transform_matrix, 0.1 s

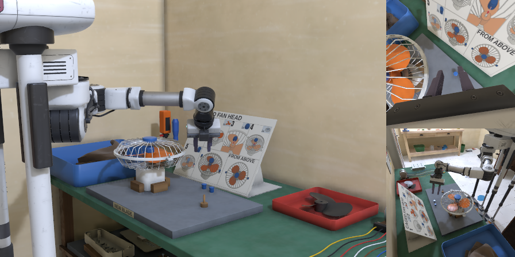R 815 156 176, 33 45 -83, 81 -58 1, 34. Base. Camera -232 -1105 530, 61 77 -17, 78 -62 0
matrix: 0.476 0.813 0.335 0.815 0.677 -0.582 0.451 0.156 0.562 0.012 -0.827 0.176; gripper: 0.034
base: 0.000 0.000 0.000

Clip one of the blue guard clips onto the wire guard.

matrix: 0.291 0.934 0.208 0.821 0.777 -0.358 0.518 0.149 0.559 0.011 -0.829 0.122
